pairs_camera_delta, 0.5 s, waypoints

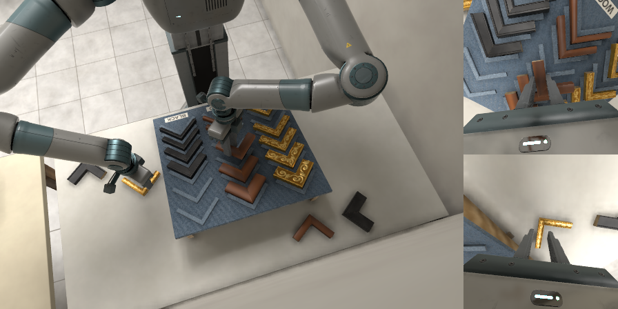R -303 95 1075, 2 37 93, -85 -49 21, 37. L -4 -22 1033, 8 53 84, 48 -76 44, 28. Base. Camera 1086, -2 -37 -93

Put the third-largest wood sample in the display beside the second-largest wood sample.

R: position x=+0 y=+1 z=+3 rotation rx=-0.1 ry=+0.1 rz=+0.0 | L: position x=-11 y=+15 z=+18 rotation rx=-0.6 ry=-0.2 rz=+0.2 grip=-10 | base forward=+0 left=+0 turn_left=+0.0
